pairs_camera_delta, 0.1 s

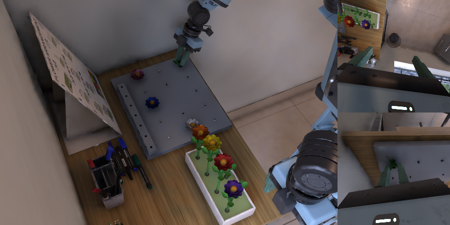R 46 -208 1537, -30 73 61, 62 64 -46, 21. L 225 192 735, 1 58 82, 42 74 -53, 110. Base. Camera 1178, -1 -58 -81

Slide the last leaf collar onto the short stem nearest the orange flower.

L: position x=+0 y=+0 z=+0 | base forward=+0 left=+0 turn_left=+0.0
